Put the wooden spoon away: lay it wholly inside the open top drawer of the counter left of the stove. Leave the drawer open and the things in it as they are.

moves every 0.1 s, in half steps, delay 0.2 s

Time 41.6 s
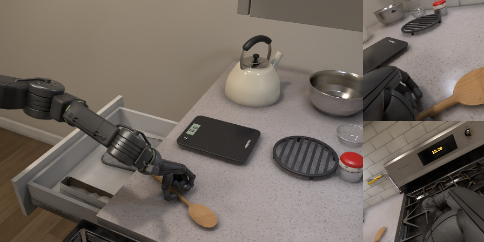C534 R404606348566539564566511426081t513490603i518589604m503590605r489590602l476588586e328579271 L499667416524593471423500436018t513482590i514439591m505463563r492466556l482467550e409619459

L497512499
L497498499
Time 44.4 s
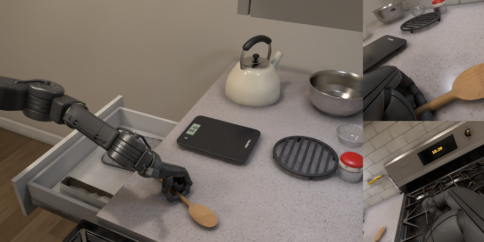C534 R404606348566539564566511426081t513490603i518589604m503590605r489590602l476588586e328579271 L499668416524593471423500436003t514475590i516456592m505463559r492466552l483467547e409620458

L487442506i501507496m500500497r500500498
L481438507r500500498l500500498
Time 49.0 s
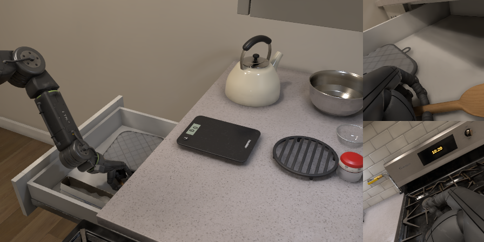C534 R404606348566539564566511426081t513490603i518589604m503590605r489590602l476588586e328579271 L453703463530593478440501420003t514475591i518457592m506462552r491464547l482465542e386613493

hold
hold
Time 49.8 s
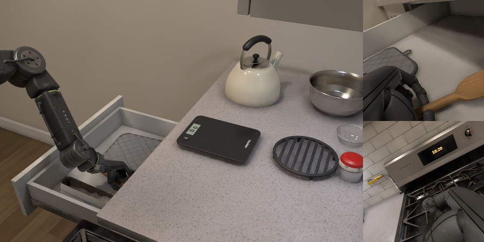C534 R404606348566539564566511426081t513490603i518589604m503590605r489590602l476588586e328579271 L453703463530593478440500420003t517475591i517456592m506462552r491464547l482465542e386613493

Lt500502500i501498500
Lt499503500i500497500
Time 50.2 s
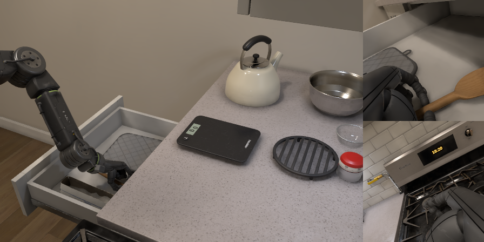C534 R404606348566539564566511426081t513490603i518589604m503590605r489590602l476588586e328579271 L454703463530593478440500420006t517477591i518454592m506462552r491464547l482465542e386613493

Lt497507500i497487500m500500505r500501504l500502505
Lt498503499m500500505r500502504l500501503
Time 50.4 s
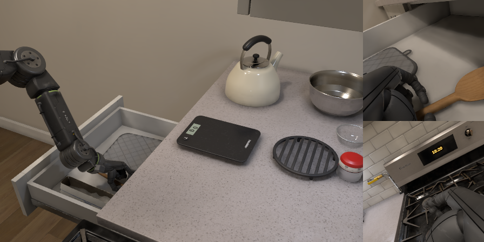C534 R404606348566539564566511426081t513490603i518589604m503590605r489590602l476588586e328579271 L454703463530593478440500420014t516481591i518447592m506463554r491465548l482465543e386613493

Lt499498499i497497499m500500504r500501504
Lm500501504r500501504l501500501
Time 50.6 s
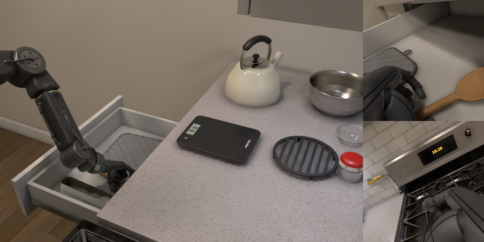C534 R404606348566539564566511426081t513490603i518589604m503590605r489590602l476588586e328579271 L454703463530593478440500420021t514485591i516440592m506463558r491466551l482467546e386613493

L497496499r500499503
L496486500499498498500t500499500i499500500r500500501l500500501
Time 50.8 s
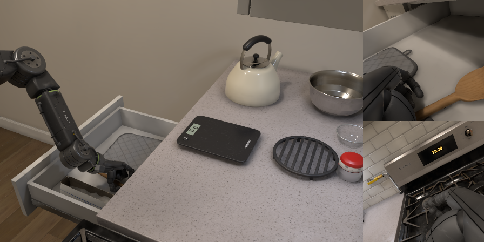C534 R404606348566539564566511426081t513490603i518589604m503590605r489590602l476588586e328579271 L454703463530593478440500420019t514483591i515439592m506463560r492467554l482467547e386613493

L494472501m500500501r500500501l500500501
L488448503l500500501
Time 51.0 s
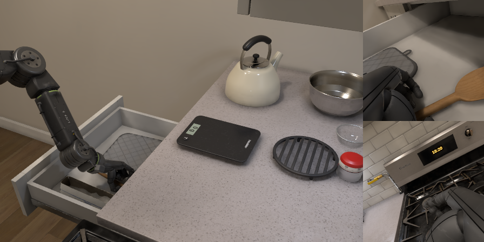C534 R404606348566539564566511426081t513490603i518589604m503590605r489590602l476588586e328579271 L454703463530593478440500420019t514483591i515439591m506463562r492466555l482467547e386613493

L484428505498500497500l500500501
L481414507490500487500l500500501
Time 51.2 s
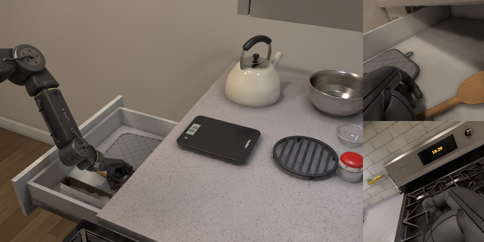C534 R404606348566539564566511426081t513490603i518589604m503590605r489590602l476588586e328579271 L453700463531593478441501419018t514482591i514439591m506464562r492467555l482467548e385612494

L481414507482500478500l500500501
L484430508481500477500
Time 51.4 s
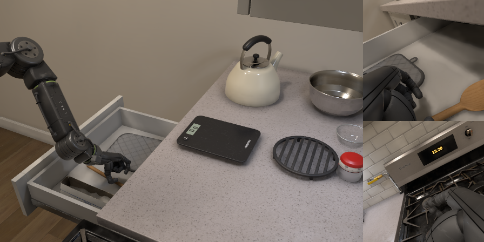C534 R404606348566539564566511426081t513490603i518589604m503590605r489590602l476588586e328579271 L452694464532592477441501419018t514482591i514439591m506463562r492467555l482467548e384607496

L486450504486502481500l501500501
L490464504489502486500
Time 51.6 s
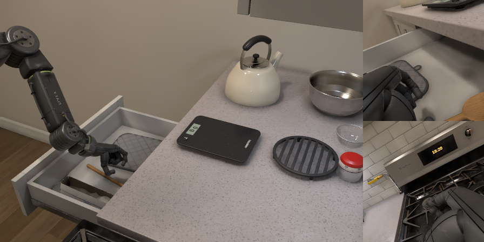C534 R404606348566539564566511426081t513490603i518589604m503590605r489590602l476588586e328579271 L451686465538588472441500419018t514482591i514439591m506463562r492467556l482467549e382600499

L492468503491500489500
L493468504493500488500
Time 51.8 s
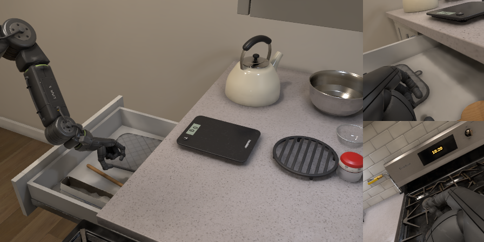C534 R404606348566539564566511426081t513490603i518589604m503590605r489590602l476588586e328579271 L450681465544584468441500420018t514482591i514439591m506463562r492467556l482467549e380594501

Re500498500 L490470504493500488500e479486511
Re500496500 L490466506493500488500e467496518
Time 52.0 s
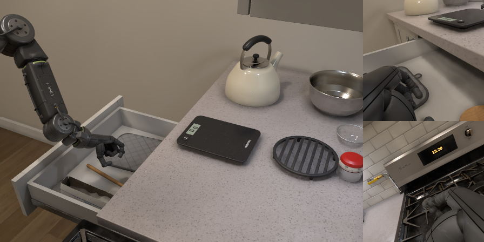C534 R404606348566539564566511426081t513490603i518589604m503590605r489590602l476588586e328579271 L449679465546582466441500419018t514482591i514439591m506463562r492467556l482467550e380592501

Re500494500 L488466503490500487500e455506523
Re500494500 L488464503490500487500e451508523
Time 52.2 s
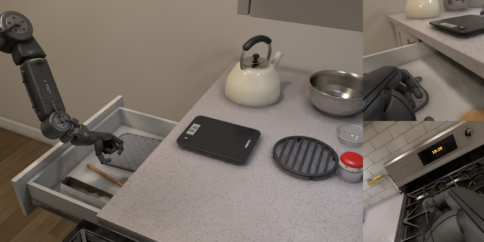C534 R404606348566539564566511426081t513490603i518589604m503590605r489590602l476588586e328579271 L449676466549579464441501420018t514482591i514439591m506463562r492467556l482467550e377590502

Re502506499 L487468501488500488500e454512521
L488466503490500487500e456508516
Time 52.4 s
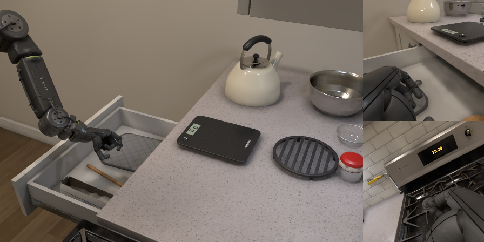C534 R404606348566539564566511426081t513490603i518589604m503590605r489590602l476588586e328578271 L448673466552577463441501419018t514482591i514439591m506463562r492467556l482467550e375590503

L488462503489500486500e453506515
L486454504488500484500e441506518
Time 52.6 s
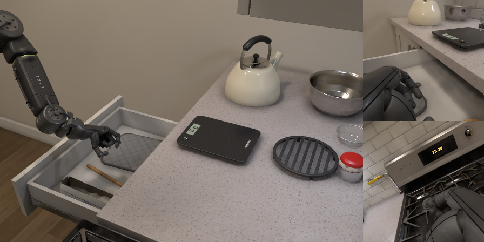C534 R404606349566539564566511426081t513490603i518589604m503590605r489590602l476588586e328578271 L448670466554574460441500419018t514482591i514439591m506463562r492467556l482467550e371591505

L486452504488500484500e438510517
L488466503
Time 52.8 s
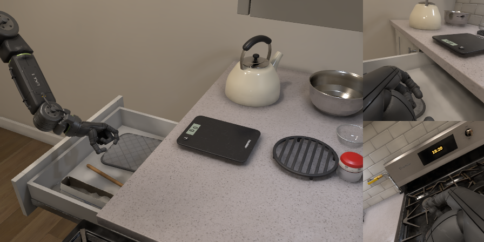C534 R404606348566539564566511426081t513490603i518589604m503590605r489590602l476588586e328579271 L447667467558570458441500419018t514482591i514439591m506463562r492467556l482467550e367591507

L493482500496502493500
L497494499
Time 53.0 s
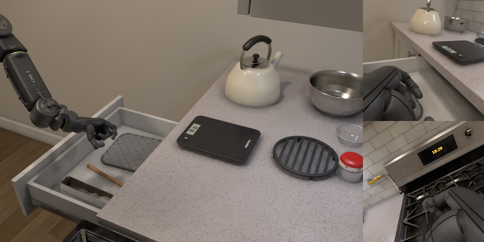C534 R404606348566539564566511426081t513490603i518589604m503590605r489590602l476588586e328579271 L446662467561566456441500419018t514482591i514439591m506463562r492467556l482467550e361592509

L500498500499500498500
hold
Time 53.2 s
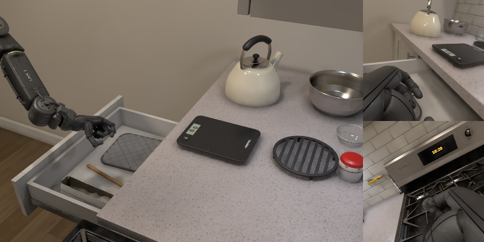C534 R404606348566539564566511426081t513490603i518589604m503590605r489590602l476588586e328579271 L445661467561564454440500420018t514482591i514439591m506463562r492467556l482467550e358593509

L497498499
hold
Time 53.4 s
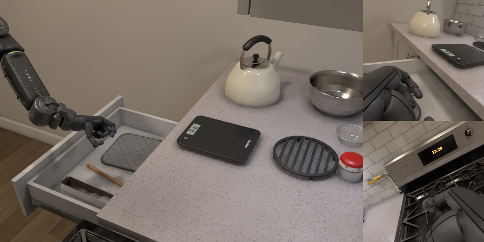C534 R404606348566539564566511426081t513490603i518589604m503590605r489590602l476588586e328579271 L446661467562564454441500420018t514482591i514439591m506463562r492467556l482467550e358593509

hold
hold
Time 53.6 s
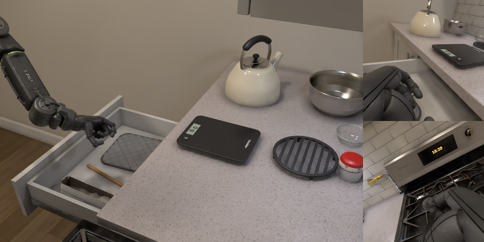C534 R404606349566539564566511426081t513490603i518589604m503590605r489590602l476588586e328579271 L445661467562564455441500419018t514482591i514439591m506463562r492467556l482467550e358593509

hold
hold
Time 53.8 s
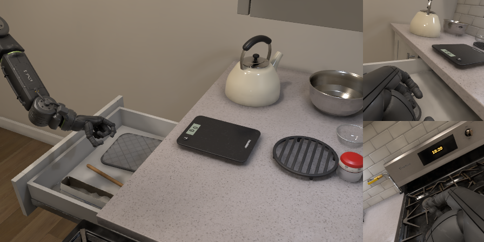C534 R404606348566539564566511426081t513490603i518589604m503590605r489590602l476588586e328579271 L445661467562564455441500419018t514482591i514439591m506463562r492467556l482467550e358593509

hold
hold
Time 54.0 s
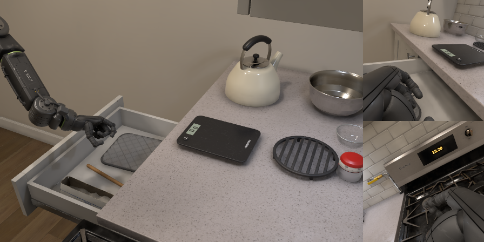C534 R404606348566539564566511426081t513490603i518589604m503590605r489590602l476588586e328579271 L445661467562564455441500419018t514482591i514439591m506463562r492467556l482467550e358593509

done
